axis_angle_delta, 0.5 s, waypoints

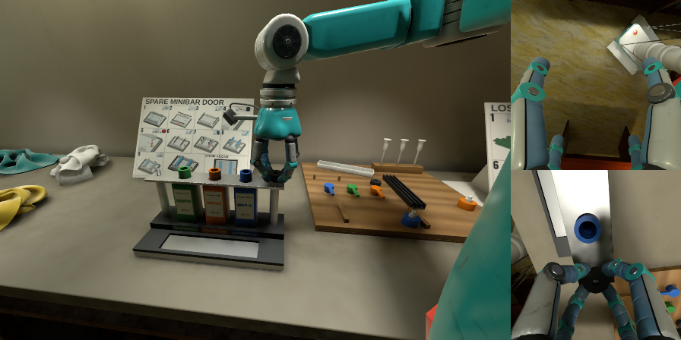R 361 -348 951, -1 -1 -100, -26 -97 1, 22, tips 0 -18 123, 18 0 122, 0 18 122, -18 0 123. L 347 299 1222, 0 0 -100, 0 -100 0, 126, tips 0 73 123, 73 0 123, 0 -73 123, -73 0 123. Base. Head -46 23. Camera 141 -66 1112, 64 -66 -39, -72 -70 0

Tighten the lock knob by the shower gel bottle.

right position: -0.1 0.0 0.1; rotation: -0.16 -0.05 -0.99 1.1; gripper: 0.8; thumb: 0.0 0.2 -0.1; index: -0.2 0.0 -0.1; middle: 0.0 -0.2 -0.1; ring: 0.2 0.0 -0.1
left position: 0.0 0.0 0.0; rotation: 0.45 -0.08 0.89 0.1
base: 0.1 0.0 0.1
head: 0.2 0.0
